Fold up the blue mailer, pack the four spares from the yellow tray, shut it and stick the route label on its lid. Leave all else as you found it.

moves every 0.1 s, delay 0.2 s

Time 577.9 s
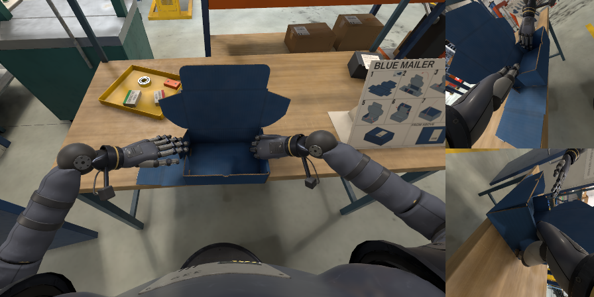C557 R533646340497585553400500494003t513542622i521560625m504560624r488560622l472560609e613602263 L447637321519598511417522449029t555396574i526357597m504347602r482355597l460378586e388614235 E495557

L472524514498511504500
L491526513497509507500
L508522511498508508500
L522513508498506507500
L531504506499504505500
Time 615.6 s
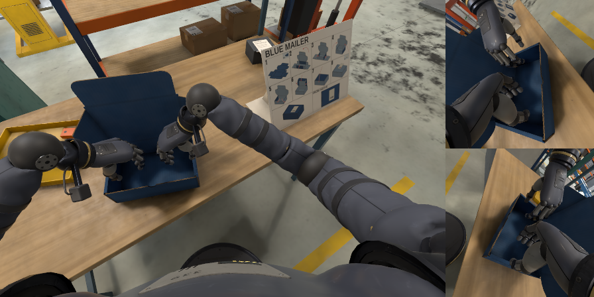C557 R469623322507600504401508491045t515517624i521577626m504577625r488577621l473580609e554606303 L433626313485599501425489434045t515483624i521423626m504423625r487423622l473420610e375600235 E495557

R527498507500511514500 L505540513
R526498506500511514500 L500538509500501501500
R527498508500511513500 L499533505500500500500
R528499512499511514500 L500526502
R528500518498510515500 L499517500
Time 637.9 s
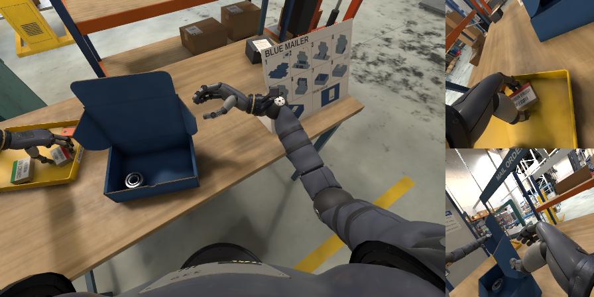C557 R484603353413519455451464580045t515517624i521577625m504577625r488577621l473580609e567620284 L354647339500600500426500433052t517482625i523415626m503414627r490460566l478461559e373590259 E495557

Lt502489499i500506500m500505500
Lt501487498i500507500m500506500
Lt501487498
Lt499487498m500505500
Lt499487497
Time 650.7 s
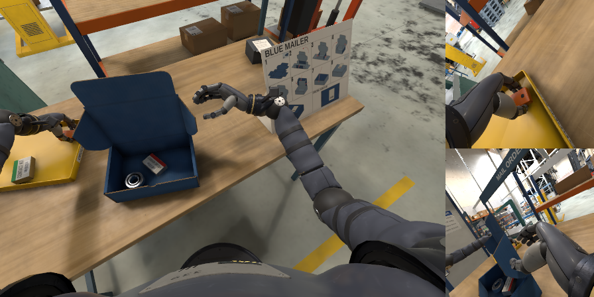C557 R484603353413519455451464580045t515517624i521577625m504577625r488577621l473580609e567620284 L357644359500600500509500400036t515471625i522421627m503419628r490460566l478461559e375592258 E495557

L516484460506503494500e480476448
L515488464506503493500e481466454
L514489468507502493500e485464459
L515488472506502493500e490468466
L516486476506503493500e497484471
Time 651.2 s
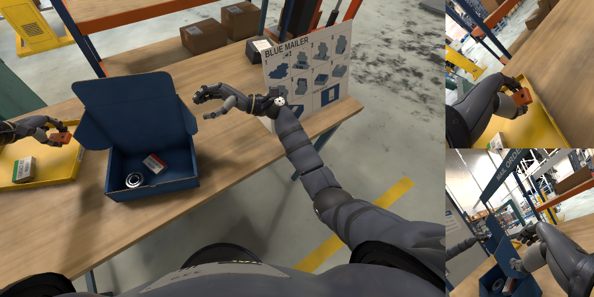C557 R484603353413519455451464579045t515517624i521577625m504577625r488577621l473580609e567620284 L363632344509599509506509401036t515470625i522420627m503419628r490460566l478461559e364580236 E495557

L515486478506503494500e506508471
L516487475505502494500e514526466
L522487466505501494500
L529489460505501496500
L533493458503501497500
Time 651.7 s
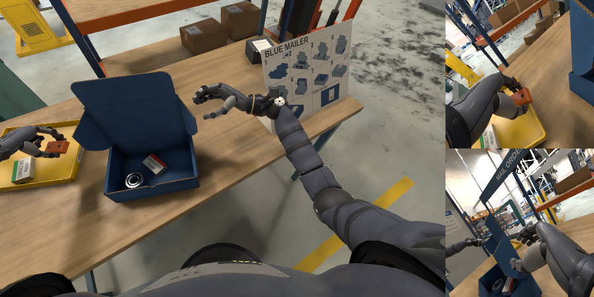C557 R484603353413519455451464580045t515517624i521577625m504577625r488577621l473580609e567620284 L372625330521596520503520402036t515470625i522420627m503419628r490460566l478461559e365578218 E495557

L537498461501500498500
L542503467
L547505477498499501500
L552504492496498502500
L553501507495498503500
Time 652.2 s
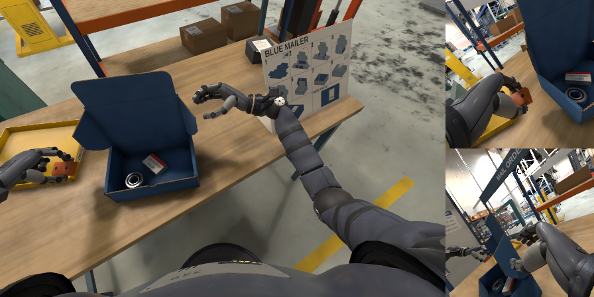C557 R484603353413519455451464579045t515517624i521577625m504577625r488577621l473580609e566620284 L390622309525594525504525403036t515470625i522421627m503419628r490460566l478461559e379588195 E495557

L548498521495497504500e492523543
L543496529495497505500e489524560
L538494531495497505500e492522568
L536494529495497504500e506527570
L540495528494496504500e522534572
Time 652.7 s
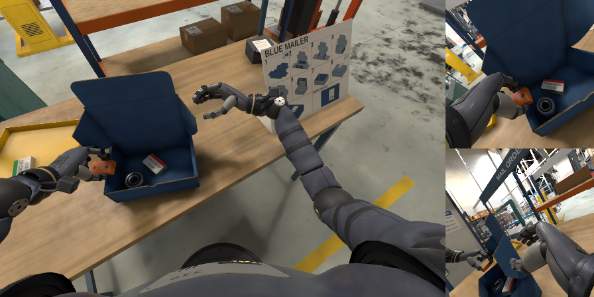C557 R484603353413519455451464580045t515517624i521577625m504577625r488577621l473580609e567620284 L417623314518597518508517402036t515470625i522421627m503419628r490460566l478461559e379598209 E495557

L547496526494497505500e533532576
L552497522494497506500
L554500516494497506500
L553504509494497505500
L549511504494497504500
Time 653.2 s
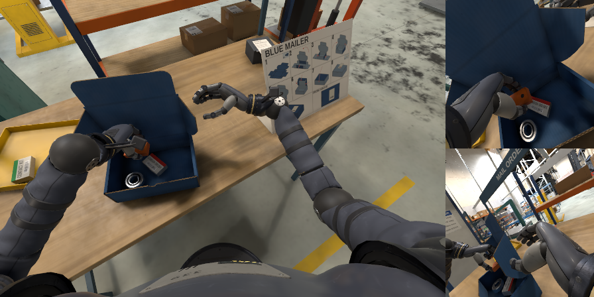C557 R484603353413519455451464580045t515517624i521577625m504577625r488577621l473580609e567620284 L440621327507599508513507401036t515470625i522421627m503419628r490460566l478461559e391614248 E495557

L533524502496498503500
L515537501
L503543499
L499541498e499508474
L499533499
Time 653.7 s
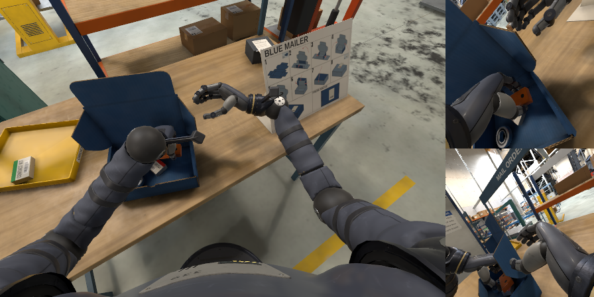C557 R483603353413519455451464580045t515517624i521577625m504577625r488577621l473580609e566620284 L460631330500600500518500402036t515470625i522421627m503419628r490460566l478461559e409621261 E495557

L500525500
L500515500
hold
hold
hold
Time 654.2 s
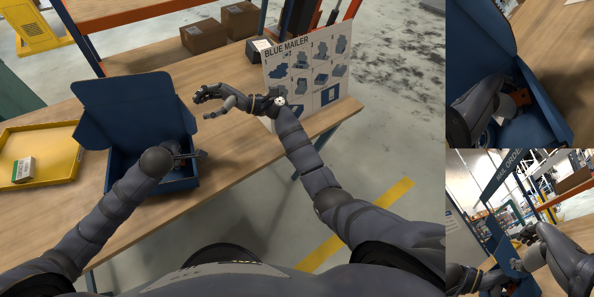C557 R483603353413519455451464579045t515517624i521577625m504577625r488577621l473580609e566620284 L460646330500600500517500402035t514470625i522421627m503419628r490460566l478461559e408624252 E495557

L499504501t501489498i500506500m500505500
L499504503t500496499i500502500m500502500
L498504504t500501500i500499500m500499500
L498500504t500501500i500497500m500497500
L499482503t500502500i500496500m500496500
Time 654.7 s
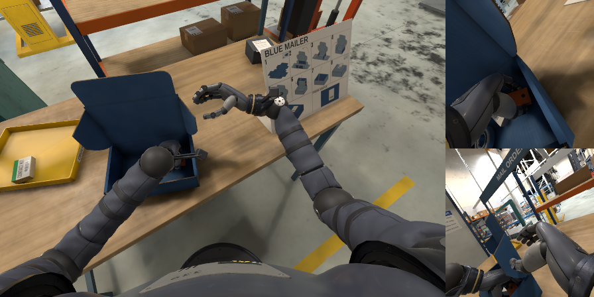C557 R483603353413519455451464579045t515517624i521577625m504577625r488577621l473580609e566620284 L460647331500600500517500402036t514472626i523421627m503419628r490460566l478461559e409624253 E495557

L500463501t500504500i500496500m500495500
L500455500t501515499i500492499m501493498
L497456498i500496499m502498498
L484466492498499499500t501510499i501501499m502503498
L469478484495498497500i501505500m502507499e480492494
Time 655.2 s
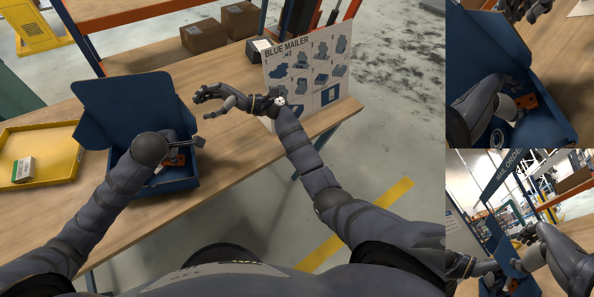C557 R483603353413519455451464580045t515517624i521577625m504577625r488577621l473580609e566620284 L460632331501600500517500402053t514481625i523413626m504412627r490460566l478461559e410622259 E495557

L458490478494497495500i501506500e470492478
L453497475494496494500
L452500473494496495500m500502500
L452499473494496496500
L453498473494497496500
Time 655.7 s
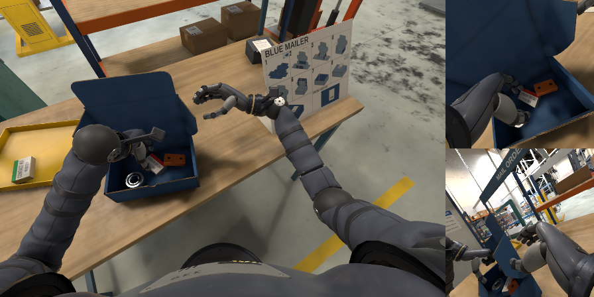C557 R484603353413519455451464580045t515517624i521577625m504577625r488577621l473580609e567620284 L440624321509599492522490403053t515487625i524419626m506419626r490460566l478461559e400619253 E495557

L453497474495497497500
L451497478497497499500
L449498482500497501500
L448501490501497502500e493489466
L447504498502498503500e498493475
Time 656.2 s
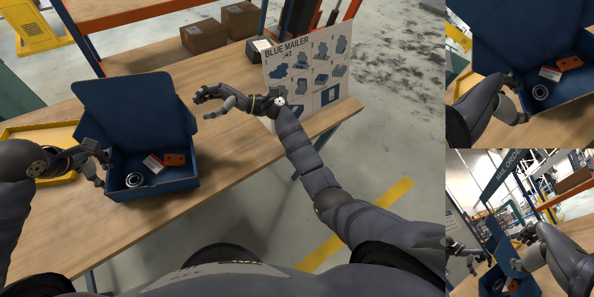C557 R484603353413519455451464580045t515517624i521577625m504577625r488577621l473580609e567620284 L414623307514598485527481405053t515487625i524419626m506420626r490460566l478461559e385611230 E495557

L447506506503499504500
L448506512504499505500
L449505516504498505500
L449504517504498505500
L450503518504498504500
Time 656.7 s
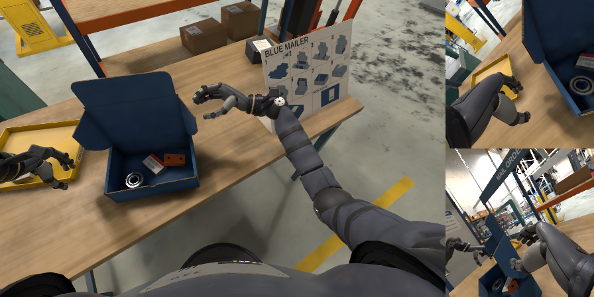C557 R484603353413519455451464580045t515517624i521577625m504577625r488577621l473580609e567620284 L385625310509599490531488406053t515487625i524419626m506420626r490460566l478461559e382606218 E495557

L450502518504498503500
L449502517503498503500
L448501515502498503500
L449501514502498503500
L448501513502498502500
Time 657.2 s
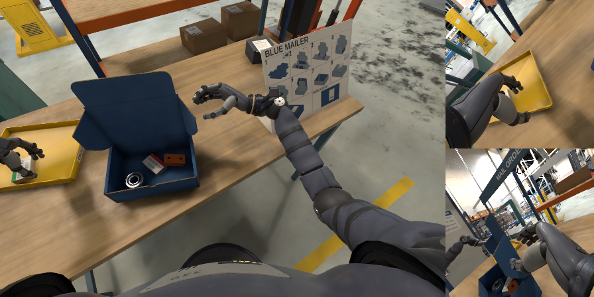C557 R484603353413519455451464580045t515517624i521577625m504577625r488577621l473580609e567620284 L357626319504600496534495406053t515487625i524419626m506420626r490460566l478461559e378602223 E495557

L448502513502497502500
L451501511502497502500
L470501506
L491500502
hold
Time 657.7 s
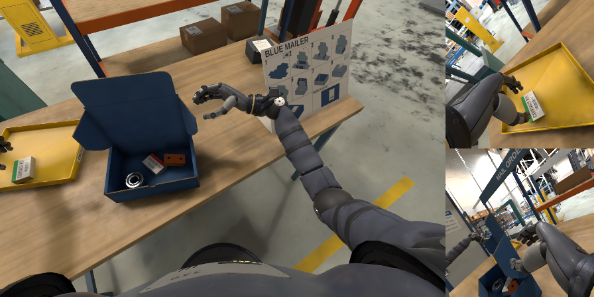C557 R484603353413519455451464580045t515517624i521577625m504577625r488577621l473580609e567620284 L330627326501600499538499408053t515487625i524419626m506420626r490460566l478461559e372596233 E495557

hold
hold
hold
L500502500t500508500i500492500m501491500
L500504501t500517500i500483500m501483500
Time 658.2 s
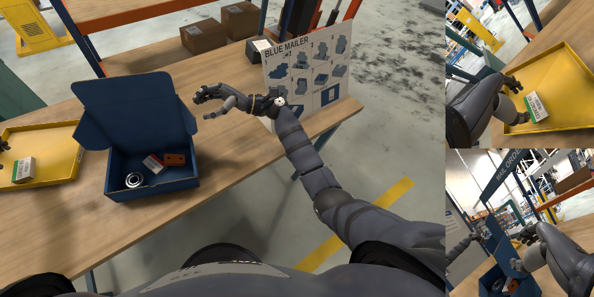C557 R484603353413519455451464580045t515517624i521577625m504577625r488577621l473580609e566620284 L329627326500600500538500408053t515487625i524419626m506420626r490460566l478461559e372595234 E495557

L501505501t501523499i500477499m500476500
L501504500500499500500t501518498i500483498m500482499
L500504500
L500504500t500503499
L501505500500499500500
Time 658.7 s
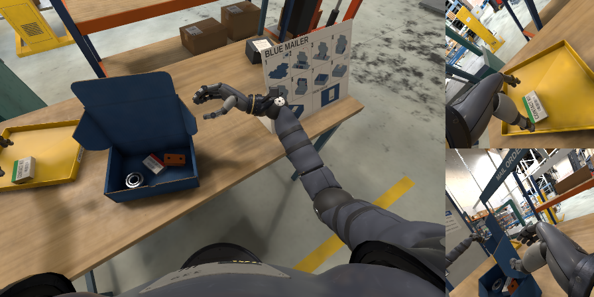C557 R484603353413519455451464580045t515517624i521577625m504577625r488577621l473580609e567620284 L330629326501600500539500408096t515511624i524395624m506395626r490460566l478461559e372596234 E495557

L501505500
L500504501
L500504501
L501504500500499500500
L501504500
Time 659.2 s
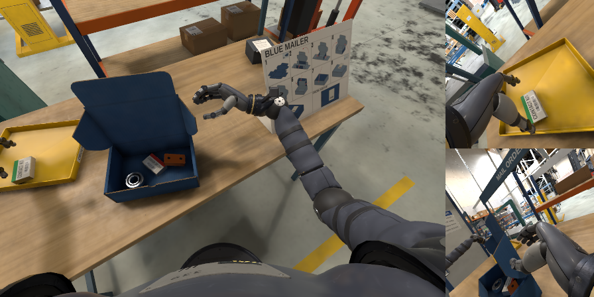C557 R484603353413519455451464580045t515517624i521577625m504577625r488577621l473580609e566620284 L330632327500600500540499408096t515512623i524394624m506394625r490460566l478461559e373597234 E495557

L500504500
L500504500
L500504501500499501500
L500505501
L501504500500499500500
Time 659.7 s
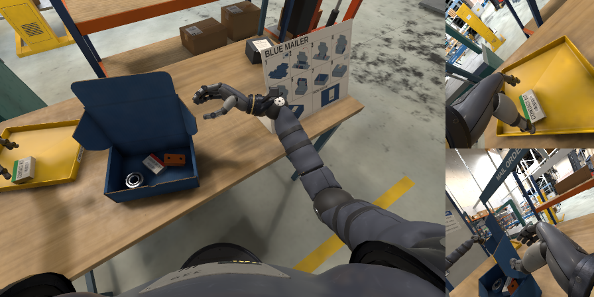C557 R484603353413519455451464580045t515517624i521577625m504577625r488577621l473580609e567620284 L330634327500600500541499409096t515512623i524394624m506394625r490460566l478461559e374598234 E495557

L501506500
L501514500500499500500
L501523501
L500526500500499500500
L500522500
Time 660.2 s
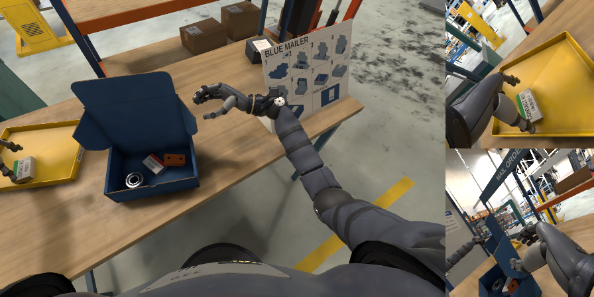C557 R484603353413519455451464580045t515517624i521577625m504577625r488577621l473580609e566620284 L330640327500600500543499410096t515512623i524394624m506394625r490460566l478461559e375599235 E495557

L500513500
L500504500
hold
hold
hold
hold
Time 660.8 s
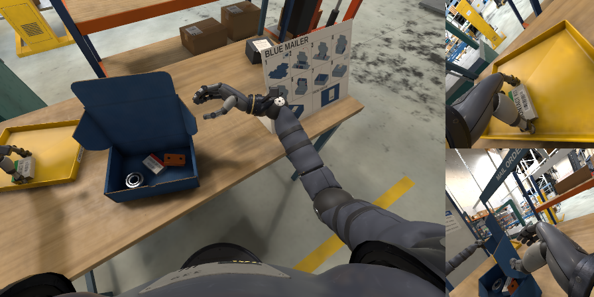C557 R484603353413519455451464580045t515517624i521577625m504577625r488577621l473580609e567620284 L330647327500600500543500410096t515512623i524394624m506394625r490460566l478461559e377602235 E495557

hold
L500499499
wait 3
Lt501495501i497501500m497507501
Lt502491502i498507502
Lt502491502m498507501
Lt501490501i500507502m500507500
Lt501490501m500507500
Lt501490500m500507500
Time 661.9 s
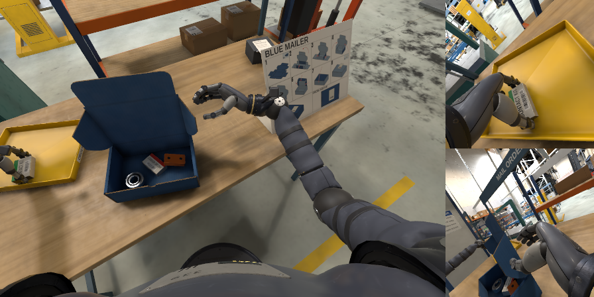C557 R484603353413519455451464580045t515517624i521577625m504577625r488577621l473580609e566620284 L330647327500600500543500410089t517504625i522400626m504401626r490460566l478461559e377602235 E495557

Lt501488500i499502500m500507500
Lt501486500
Lt501483500
Lt500482500
Lt499482500
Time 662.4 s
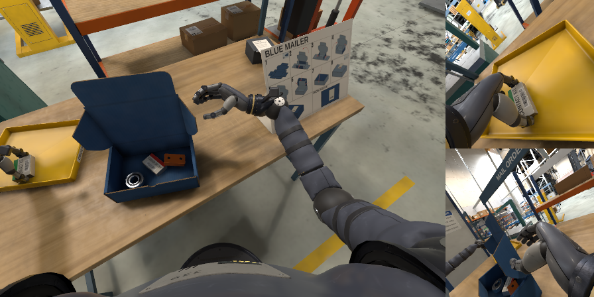C557 R484603353413519455451464580045t515517624i521577625m504577625r488577621l473580609e567620284 L330647327500600500543500410080t519498625i521402626m504403626r490460566l478461559e377602235 E495557

Lt498482499
L500496500
L501480499
L505465498500502500500
L519465491501508500500
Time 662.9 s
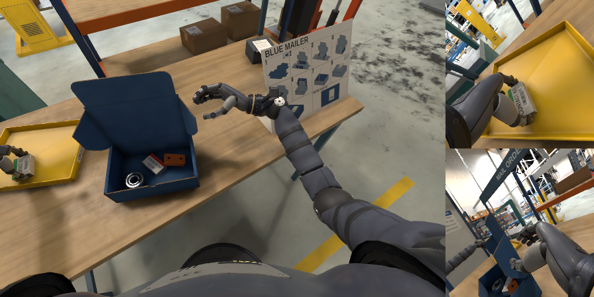C557 R484603353413519455451464580045t515517624i521577625m504577625r488577621l473580609e567620284 L330646327500600499543499410080t518495625i521400625m503401626r490460566l478461559e377602235 E495557

L534476484501514499500
L542486480500518499500
L545491480500519499500
L547493481500519499500
L548493481500519499500
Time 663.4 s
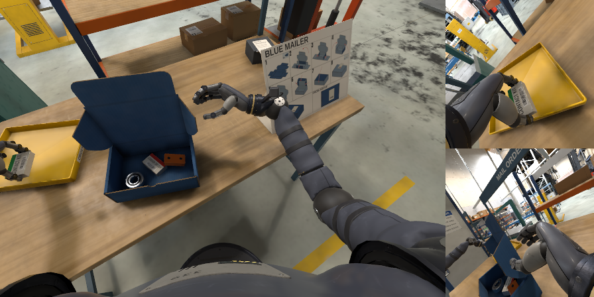C557 R484603353413519455451464579045t515517624i521577625m504577625r488577621l473580609e567620284 L345632320500600500523500403080t518495624i521399625m503401626r490460566l478461559e376600225 E495557

L549493481501519499500
L550492482501519499500
L550492484500520499500
L550492486500520499500
L550493488500519500500
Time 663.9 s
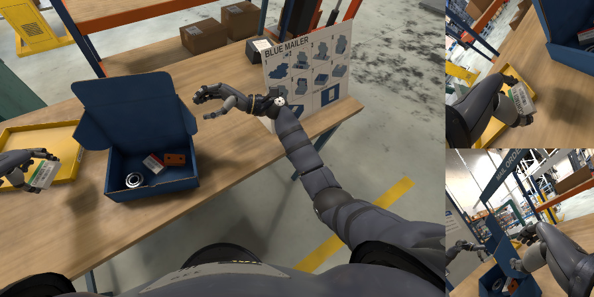C557 R484603353413519455451464579045t515517624i521577625m504577625r488577621l473580609e566620284 L371628310501600501488501401080t518495624i521399625m503401626r490460566l478461559e380601212 E495557

L551493490500519500500
L551493495500519499500
L550493498500519499500
L549493502500519500500
L549494505500519500500
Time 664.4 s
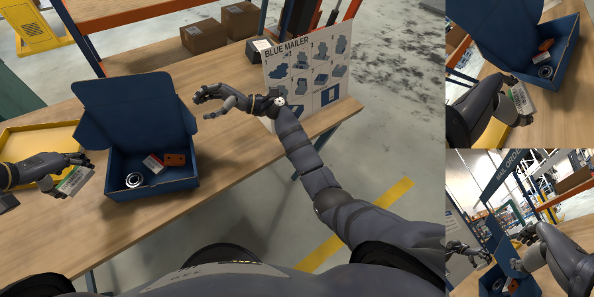C557 R484603353413519455451464579045t515517624i521577625m504577625r488577621l473580609e566620284 L398625305501600501453501412080t518495624i521399625m503401626r490460566l478461559e381601209 E495557

L549494508500519500500e490499531
L549495510500519499500
L548496511500519499500
L548497512500519500500
L548498512501519500500e512515548
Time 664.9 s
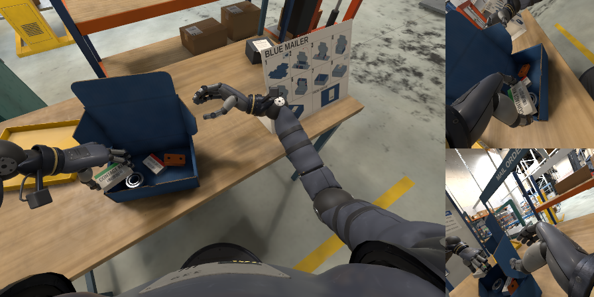C557 R484603353413519455451464580045t515517624i521577625m504577625r488577621l473580609e567620284 L425622308501600500425501434080t518495624i521399625m503401626r490460566l478461559e375599223 E495557

L548500512501518500500e520520548
L547504511500518500500e524519545
L542510510500517500500e525516536
L527524506500511499500e518514513
L511537502e510512492
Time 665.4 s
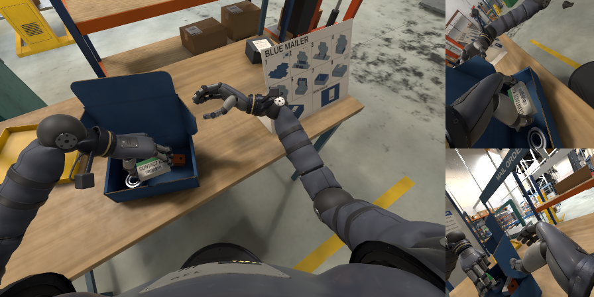C557 R484603353413519455451464580045t515517624i521577625m504577625r488577621l473580609e566620284 L450623313500600500407499464080t518495624i521399625m503401626r490460566l478461559e382606248 E495557

L502542499e506511483
L499540499
L500533500
L500523501
L500511500
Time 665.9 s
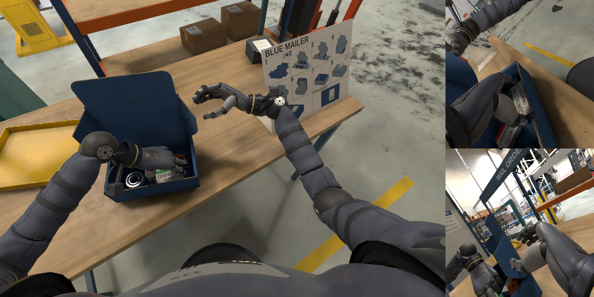C557 R484603353413519455451464580045t515517624i521577625m504577625r488577621l473580609e567620284 L455643314500600499405500470080t518495624i521399625m503401626r490460566l478461559e389612248 E495557

L500503499
hold
hold
Lt499488500i500503501m500507501
Lt500496500i500501500m500502500
Lt500501500i500499500m500499500
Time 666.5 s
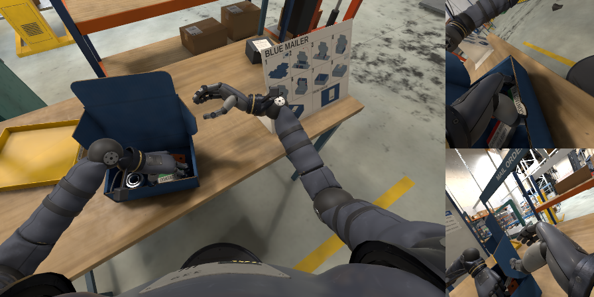C557 R484603353413519455451464580045t515517624i521577625m504577625r488577621l473580609e567620284 L455647314500600500405500470080t518495624i521399625m503401626r490460566l478461559e390613245 E495557

Lt500502500i500498500m500498500
Lt500503500m500497500
L500500500t500504500i500497499m500496500
Lt499512500i501498500m501496500
Lt498510500i502498500m502497500
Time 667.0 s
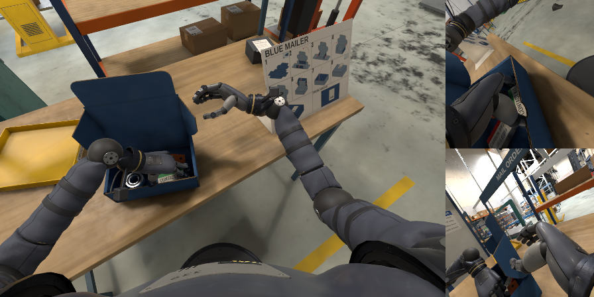C557 R484603353413519455451464580045t515517624i521577625m504577625r488577621l473580609e567620284 L455647315500600500405500470087t518499624i521396625m503398626r490460566l478461559e389613245 E495557

Lm502501500
Lt498501500m502503500
L500497500i501501500
L500483500i501502501
L500467500
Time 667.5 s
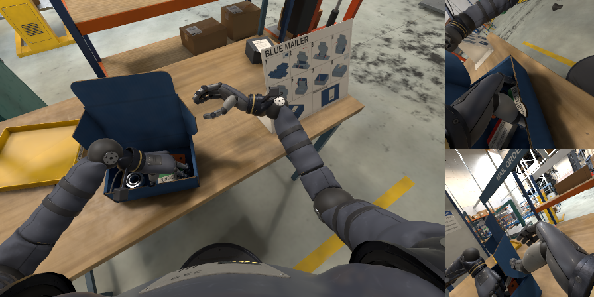C557 R484603353413519455451464580045t515517624i521577625m504577625r488577621l473580609e566620284 L455647315500600500405500470096t516509624i523395625m506397626r490460566l478461559e389613245 E495557

L500460500
L500460500
L500460500
L500463500e500493518
L500477500
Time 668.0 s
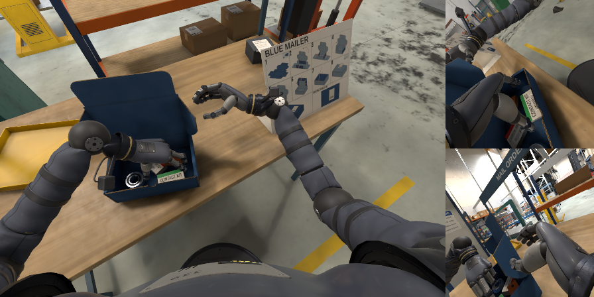C557 R484603353413519455451464580045t515517624i521577625m504577625r488577621l473580609e566620284 L455629315500600500405500470096t515509624i524397625m506397626r490460566l478461559e387610251 E495557

hold
L500499500
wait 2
Lr500500501
Lt500501500i499499500m499499500r500503512l501502505
Lt500502499i498497499m499498499r498488541l501499526
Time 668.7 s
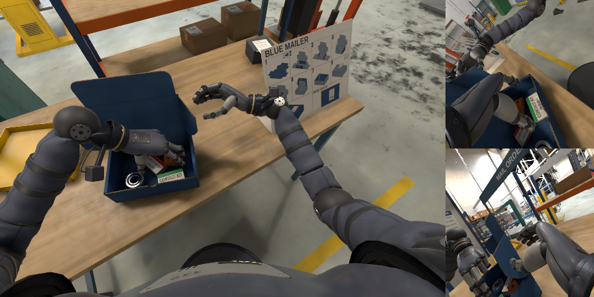C557 R484603353413519455451464580045t515517624i521577625m504577625r488577621l473580609e567620284 L455621315500600500405500470096t515509624i524397625m506397626r490460566l478461559e387608256 E495557

Lt500503499i497497499m498497499r497454554l497476546
Lr497436541l492441539
Lm499498500r499446515l492438517
Lr501476500l496462499
Lr500490498l500486495
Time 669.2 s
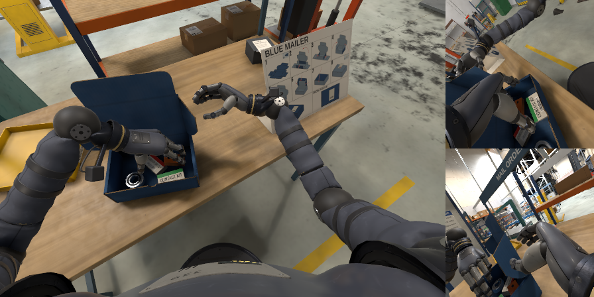C557 R484603353413519455451464580045t515517624i521577625m504577625r488577621l473580609e566620284 L455621315500600500405500470096t515511623i521394624m504395625r487422622l476439606e387608256 E495557

R500499500501500499500t500504500i500496500m500496500r500496500l500495501 L498498500500500499500t500492501i500504501m500505500r500502499l501508503
R499493498503504495500t500505500i500495500m500495500 L485489501497497494500t500484501i500512501m500512500r500510499
R497487495505509490500t500501500i500499500m500501500r500496500l500496500 L472479501494494488500t500485501i500512501m500512500r500511500
R496484493507511487500t501509499i500496500m500498500 L465474501492493485500t500488500i500512500m500512500r500512500l500509501
R495482493508510486500t500501500i500499500 L463473501492492484500i500511500m500512500r500512500l500507501
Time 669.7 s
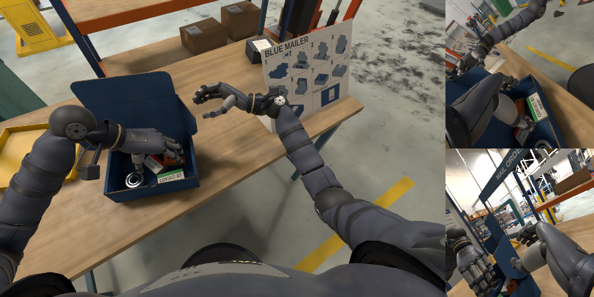C557 R483602352412522457452464580039t515520624i521574625m504574625r488574621l473576609e568620284 L453619315504600498405503468090t515504624i521400625m504399625r488401622l472407608e385607254 E495557

R496482494507510487500t501507499i500495499 L462473502492492485500t500493500i500511500m500512500r500510500e490493485
R495483494507511487500t500497501i500501500 L462474502492492485500t500494500i500504500m500505500r500505500
R494482492508511487500i500501500 L461474502492493485500t500499500r500502500
R492480491508510487500 L459474502492493485500t500495500i500502500m500501500r500501500
R491480490507510487500 L459476503492492485500t500499500m500503500
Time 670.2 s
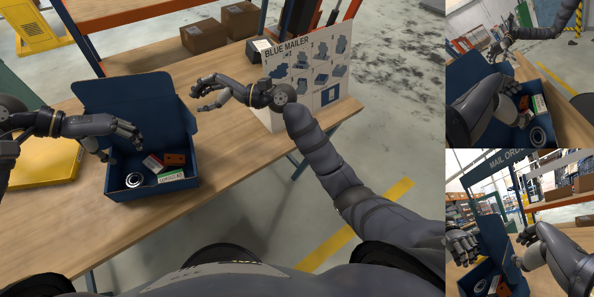C557 R481594350415549479459465584031t516525624i521570625m504572625r488573621l473575609e578616285 L434604315534593487415524453058t515490624i521417626m504417625r488417622l472416609e378602246 E495557

R490479490507511487500 L461478504492492485500t500495500m500502500
R488476489507511487500 L464482505492493485500t500501500m500501500
R485474488507511487500 L467486506492493485500t500501500
R481471488507511487500 L471491507492492486500
R477470488507510486500e464470537 L474496509492492486500
